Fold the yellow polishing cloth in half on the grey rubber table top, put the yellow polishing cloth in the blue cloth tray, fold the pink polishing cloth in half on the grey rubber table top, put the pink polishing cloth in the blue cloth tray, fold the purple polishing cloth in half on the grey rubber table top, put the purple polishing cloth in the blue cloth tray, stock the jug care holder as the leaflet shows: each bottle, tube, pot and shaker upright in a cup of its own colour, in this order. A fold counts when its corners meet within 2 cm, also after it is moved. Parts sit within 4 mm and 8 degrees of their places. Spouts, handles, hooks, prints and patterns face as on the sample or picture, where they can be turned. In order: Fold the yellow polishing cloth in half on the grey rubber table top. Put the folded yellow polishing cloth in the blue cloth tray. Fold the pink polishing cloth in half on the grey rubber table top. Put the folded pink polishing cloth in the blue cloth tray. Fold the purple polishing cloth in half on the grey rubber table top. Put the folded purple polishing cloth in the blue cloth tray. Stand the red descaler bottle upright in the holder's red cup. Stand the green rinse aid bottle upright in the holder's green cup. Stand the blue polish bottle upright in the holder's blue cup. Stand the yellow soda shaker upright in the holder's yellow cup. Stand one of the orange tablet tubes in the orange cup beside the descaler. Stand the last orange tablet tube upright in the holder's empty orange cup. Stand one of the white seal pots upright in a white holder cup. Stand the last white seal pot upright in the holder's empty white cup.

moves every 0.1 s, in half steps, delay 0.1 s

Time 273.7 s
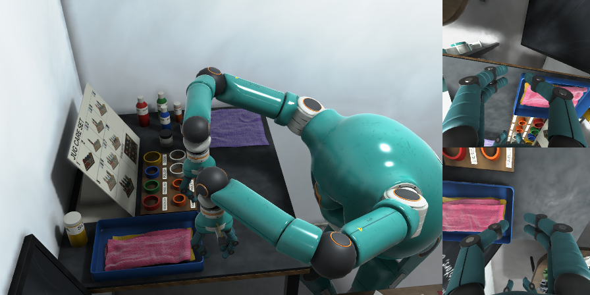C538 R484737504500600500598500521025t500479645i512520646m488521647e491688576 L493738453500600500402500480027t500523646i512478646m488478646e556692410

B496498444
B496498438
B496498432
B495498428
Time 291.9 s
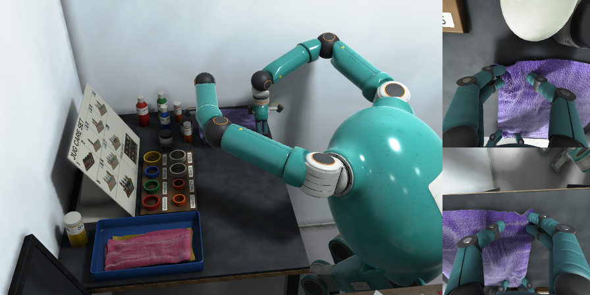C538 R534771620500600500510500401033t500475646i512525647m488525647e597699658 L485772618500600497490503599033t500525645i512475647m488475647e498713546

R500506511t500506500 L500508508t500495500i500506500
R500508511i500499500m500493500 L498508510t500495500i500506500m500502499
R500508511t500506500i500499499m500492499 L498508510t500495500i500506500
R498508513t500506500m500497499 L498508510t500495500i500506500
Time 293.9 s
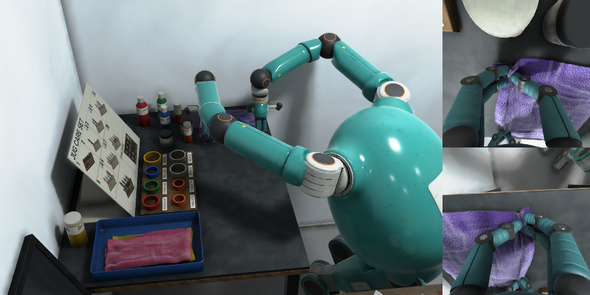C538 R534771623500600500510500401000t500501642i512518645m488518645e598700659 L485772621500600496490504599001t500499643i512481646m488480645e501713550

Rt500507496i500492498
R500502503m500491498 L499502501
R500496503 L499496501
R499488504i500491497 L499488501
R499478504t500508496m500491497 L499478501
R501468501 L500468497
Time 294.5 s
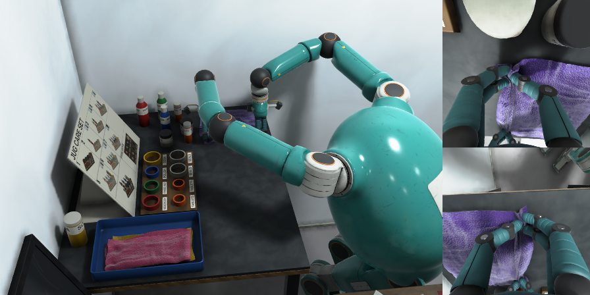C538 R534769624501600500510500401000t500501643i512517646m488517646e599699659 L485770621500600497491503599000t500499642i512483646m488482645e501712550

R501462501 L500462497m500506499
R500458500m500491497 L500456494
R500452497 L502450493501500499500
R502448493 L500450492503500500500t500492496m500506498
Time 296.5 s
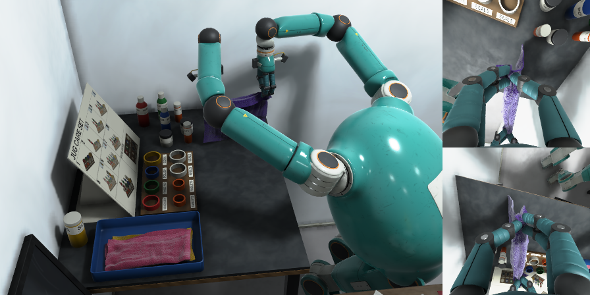C538 R538723624500600500539500408000t500501643i512517646m488516646e604681655 L492724606501600500460500592000t500498643i512483646m488483645e499686534

R504484513500482500500 L520484483500482500500
R505486514501482499500 L520486486500482500500
R507488516500480500500 L523488486499482499500
R507490516500482500500 L523492486499482499500
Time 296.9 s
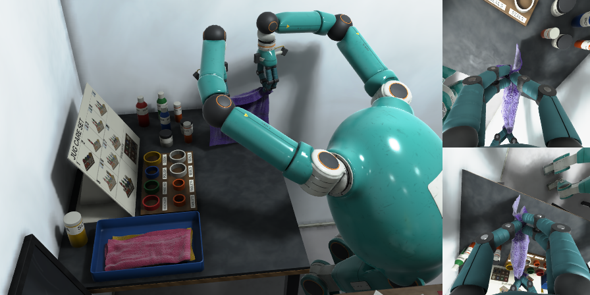C538 R539720626500600500552500415000t500501643i512517645m488516646e606681655 L496720603500600500447500585000t500498643i512483646m488483645e499684531

R505494517500484500500 L521494488500484500500
R503496514500486500500 L519494490500486500500t500491495
R503498511500488500500 L516496493500490500500
R504500510500492500500 L513498493500492500500
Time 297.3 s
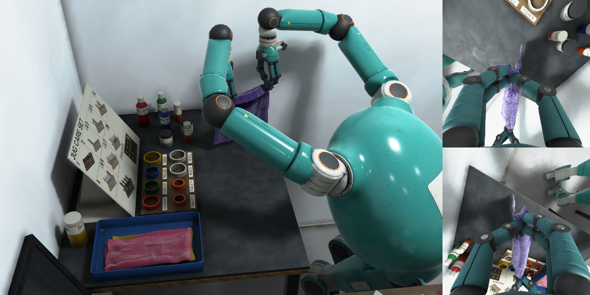C538 R540718629500600499561500421000t500501643i512517645m488516646e607681656 L501719600500600500438500579000t500498643i512483646m488483645e498683529

R503500509500494500500 L509500494499492499500
L506500497
hold
hold
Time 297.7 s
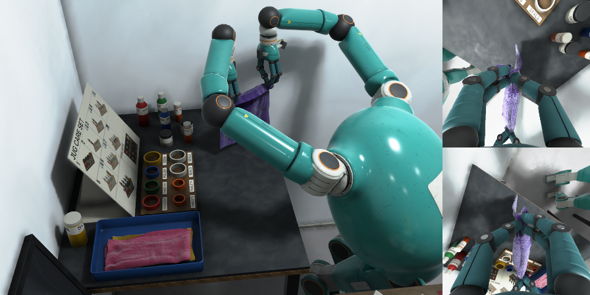C538 R540718631500600499565500424000t500501643i512517645m488516646e607682657 L503719599501600500435501576000t500498643i512483646m488483645e498682528

hold
hold
L500500500501500501500
hold
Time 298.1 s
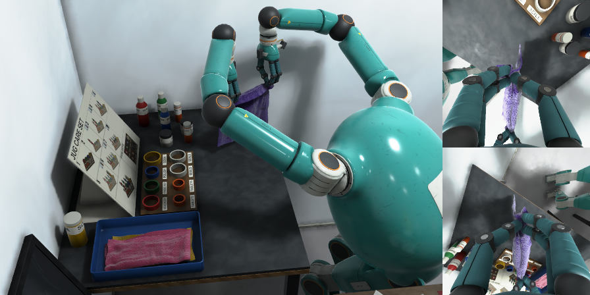C538 R540718631500600499565500424000t500501643i512517645m488516646e607682657 L503719599501600500435501576000t500498643i512483646m488483645e498682528

hold
hold
hold
hold
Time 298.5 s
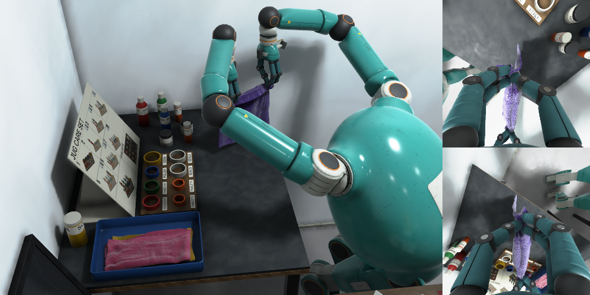C538 R540718631500600499565500424000t500501643i512517645m488516646e607682657 L503719599500600500435500576000t500498643i512483646m488483645e498682528

hold
hold
hold
B499500503
B497499510
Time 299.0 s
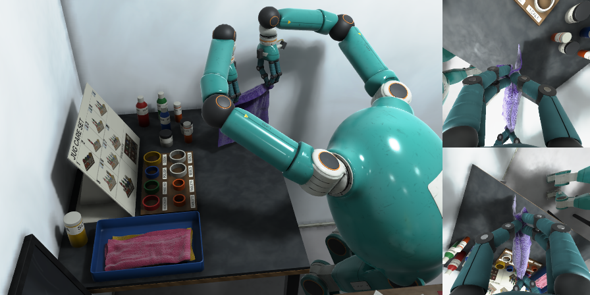C538 R540718631500600499565500424000t500501643i512517645m488516646e607682657 L503719599500600500435500576000t500498643i512483646m488483645e498682528

B495498521
B492496533
B489495544
B486494553
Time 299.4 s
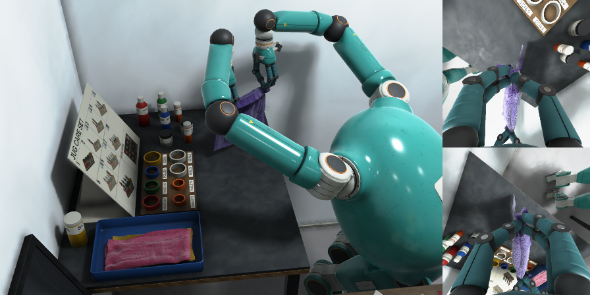C538 R535718622500600499572499430000t500501643i512517645m488516646e599682653 L500719587500600500428500569000t500498643i512483646m488483645e503682515

B485493561
B483492567
Lt500491495 B482492573
B481491576
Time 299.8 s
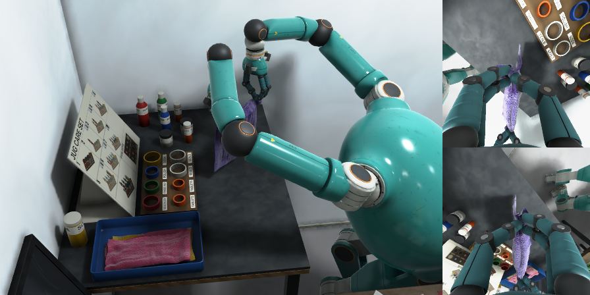C538 R527718603500600499583499444000t500501643i512516645m488516646e587682647 L499719563500600500417500555000t500498643i512483646m488483645e512682496

R500500500501498501500 B481491577
R501500501 B481491577
B482491574
B483492570
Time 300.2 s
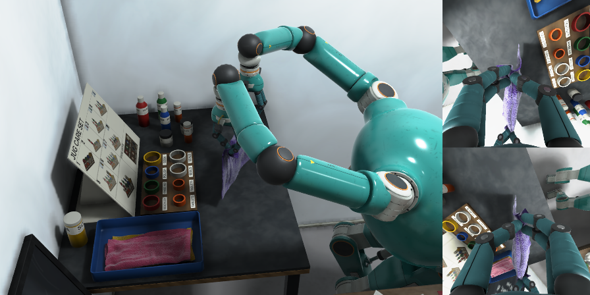C538 R522718577500600500594500465000t500501643i512516645m488516646e570682634 L504719531500600501406500534000t500498643i512483646m488483645e532682469

B484493565
B485494558
B488494550
B490495541
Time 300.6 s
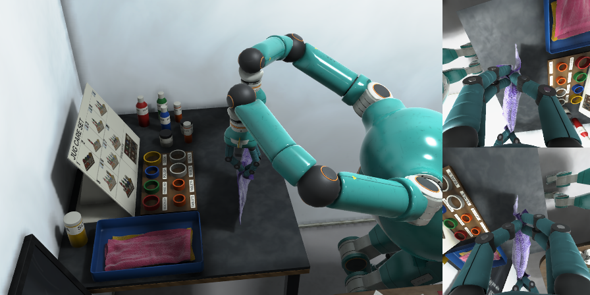C538 R522718555500600500599500484000t500501643i512516645m488515646e558682619 L514719507500600501401500516000t500498643i512483646m488483645e554682450

B493497530
B495498518
hold
hold
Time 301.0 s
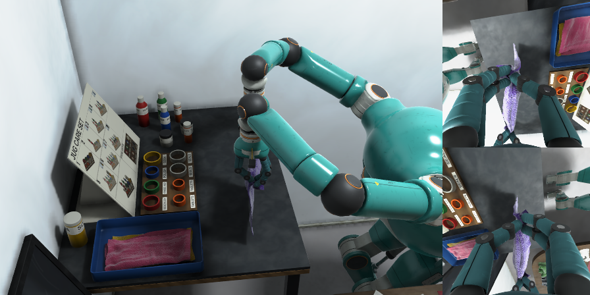C538 R524718546500600500600500492000t500501643i512516645m488515646e553682612 L519719497500600500400500508000t500498643i512483646m488483645e566682443

hold
hold
hold
hold
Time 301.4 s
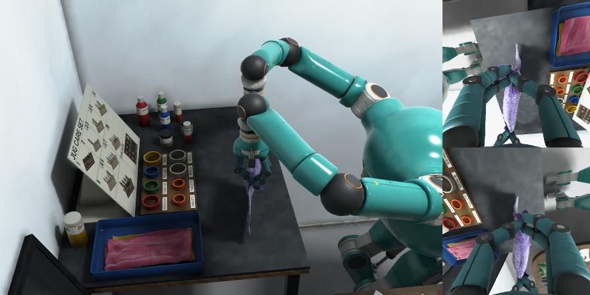C538 R524718547500600500600500492000t500501643i512516645m488515646e553682612 L519719498500600500400500508000t500498643i512483646m488483645e566682443

hold
hold
hold
hold
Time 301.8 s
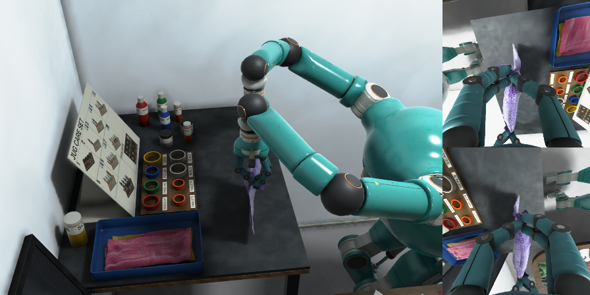C538 R524718547500600500600500492000t500501643i512516645m488515646e553682612 L519719498500600500400500508000t500498643i512483646m488483645e566682443

R504500501500496500500 L510502502500496500500
R510502502500494500500 L521502502500494500500
R516504502500492500500 L530502502500492500500
R518504505500488500500 L535504502500488500500
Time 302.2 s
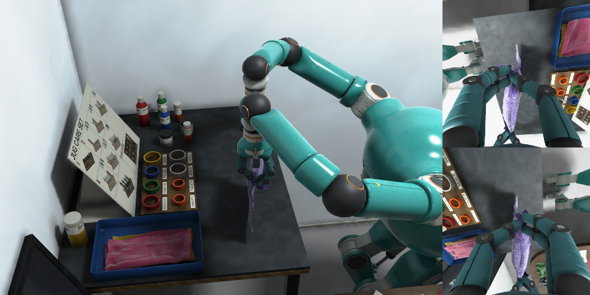C538 R525719547500600500600500495000t500501643i512516645m488515646e554682612 L522719498500600500400500505000t500498643i512483646m488483645e566682442

R518504505500486500500 L538504502500488500500
R520502503500488500500 L540504504500488500500
R520502503500488500500 L540504504500488497500
R520504503500488500500 L538504502500488497500
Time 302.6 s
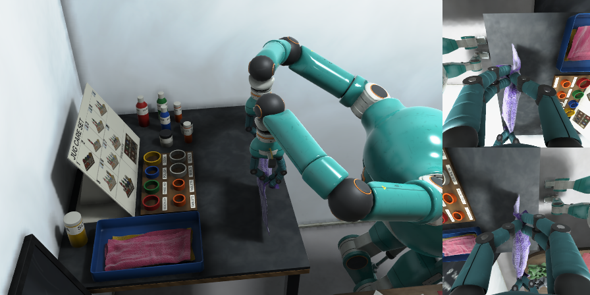C538 R530719548500600500600500506000t500502643i512516645m488515646e554682615 L531720499500600500400500495000t500498643i512484646m488483645e569681437

R514504503501490499500 L530504502500490500500
R511502503501492499500 L524502502500492500500
hold
R503500500 L503500500
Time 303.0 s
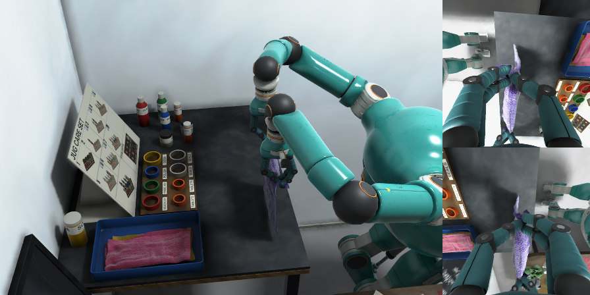C538 R532720548500600500599500511000t500502643i512516645m488515646e555683616 L536721499500600500401500489000t500498643i512484646m488483645e571680435

hold
R500500500
hold
R497502500 L497502500
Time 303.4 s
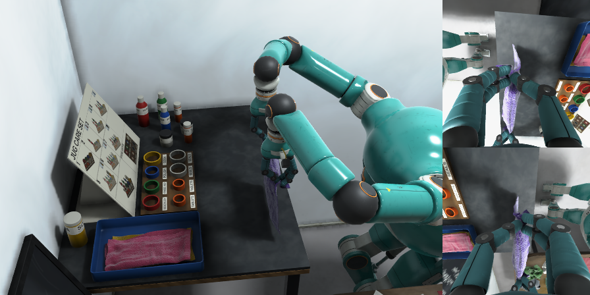C538 R532720548500600501599500511000t500502643i512516645m488515646e555683616 L536721499500600500401500489000t500498643i512484646m488483645e571680435

R494506500 L494506500
R487514498 L487514498
R482522498 L482520498
R476528498 L477526497
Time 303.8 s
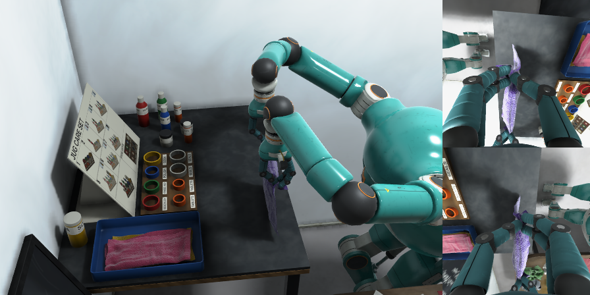C538 R531722548500600501599500511000t500502643i512516645m488515646e554683616 L534723499500600500401500489000t500498643i512484646m488483645e570681435

R472530497499500501500 L472532497
R469532497 L469534497
R469532497 L469532497
R469532497 L469532497
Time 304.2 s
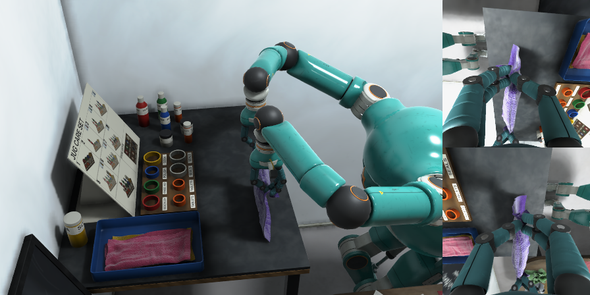C538 R523730547500600500599500511000t500502643i512516645m488515646e551688615 L527730498500600500401500489000t500498643i512484646m488483645e567686437

R469534497 L469532497
R468534495 L468534495
R469532497 L469534497
R469532497 L469532497e491510508
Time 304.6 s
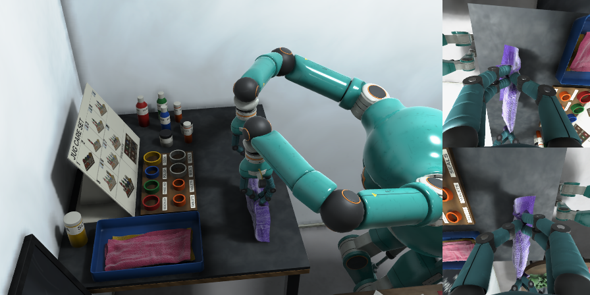C538 R517736546500600500599500511000t500502643i512516645m488515646e550691613 L521737497500600500401500489000t500498643i512484646m488483645e565689438

R469532497 L469530497
R468532498 L469532497
R468532498 L468534495
R468532495 L468532495
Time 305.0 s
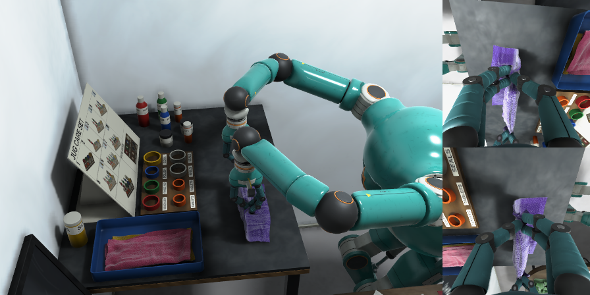C538 R510743546500600500599500511000t500502643i512516645m488515646e548695610 L515744497500600500401500489000t500498643i512484646m488483645e563692440

R468532495499500501500 L469532497
R470530495 L470528498
R473526498 L473526498
R479520498 L477522497
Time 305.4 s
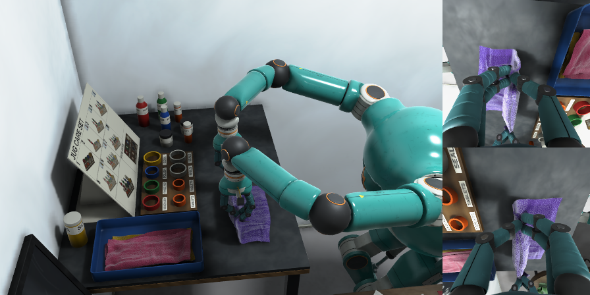C538 R504750545500600499599500512000t500502643i512516645m488515646e546699607 L508751496500600500401500489000t500498643i512484646m488483645e560696442

R484516498 L484514498
R492510500 L492508500
R497504500
hold
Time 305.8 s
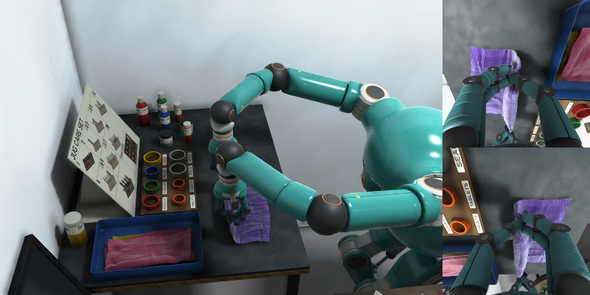C538 R501753545500600499599500512000t500502643i512516645m488515646e545701605 L505754496500600500401500489000t500498643i512484646m488483645e559698444

L500500500
hold
R503500500 L500504500
R508502500 L501510499
R517504500 L503518497
R525508500501500499500e505496514 L503526497
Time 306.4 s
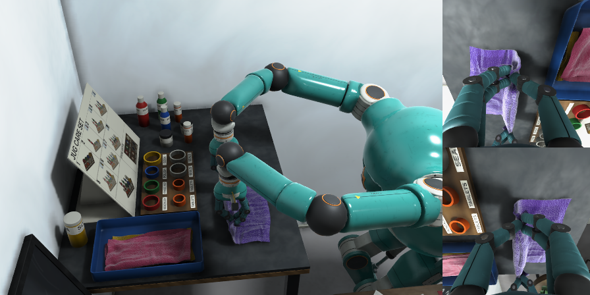C538 R502753544500600499599501511000t500502643i512516645m488515646e545701607 L505755495500600500401500489000t500498643i512484646m488483645e559699444

R531512501e504494513 L504530499
R534516501 L507528499
R532518502 L510524499
R532520502 L513526499501498499500
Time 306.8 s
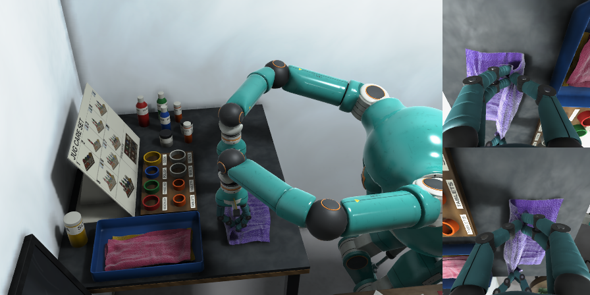C538 R508755545500600500599500511000t500502643i512516645m488515646e546700609 L506760495500600500401500489000t500498643i512484646m488483645e559701442

R532520502 L513522499
R530524502 L514520497500500500500
R527526502 L516518499
R525526503 L516516499
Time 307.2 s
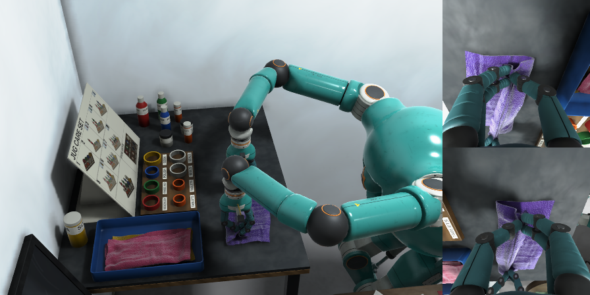C538 R515760545500600500599500511000t500502643i512516645m488515646e546702613 L509766495500600500401500488000t500498643i512484646m488483645e560703440

R523526503 L517514500
R520528503 L517514500
R517526503 L516512499
R513520502 L511508500
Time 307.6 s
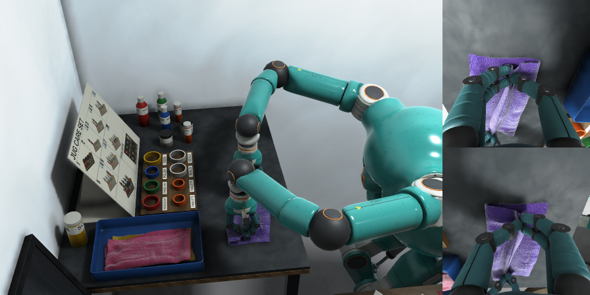C538 R520766545500600500599500511000t500502643i512516645m488515646e547704615 L513769495500600500401500488000t500498643i512484646m488483645e560704438

R507512502 L507504499
hold
Ri500492498 L500500500
hold
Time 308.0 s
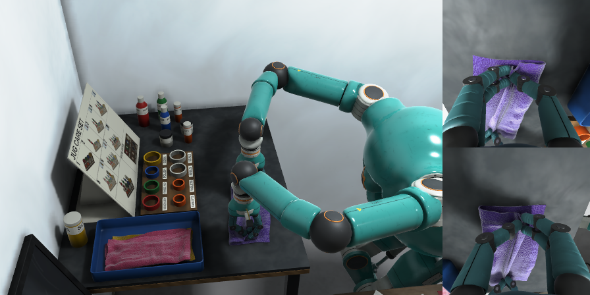C538 R522769545500600500599500511000t500501643i512516645m488515646e547705616 L514770495500600500401500488000t500498643i512484646m488483645e561705437

Rt500509495
R499500501m500492497
R496502501
R493504501 L499502499
R491504503
L499502499
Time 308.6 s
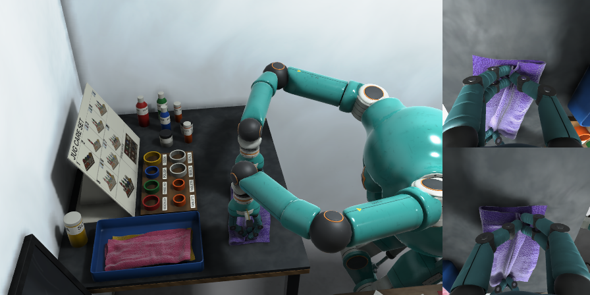C538 R521770545500600500599500511000t500501643i512516646m488515646e547706616 L514770495500600500401500488000t500498643i512484646m488483645e561705437

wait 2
R497502503
L500504500
hold
R499504501
L499502499
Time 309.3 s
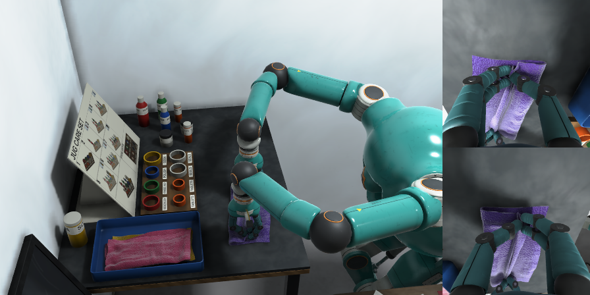C538 R520770546500600500599500511000t500501643i512516646m488515646e547706616 L514771495500600500401500488000t500498643i512484646m488483645e561705437

L499504499
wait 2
Li500494500m500492501
Li500491502m500490503
Li500490502m500490502
Li500490502m500490502
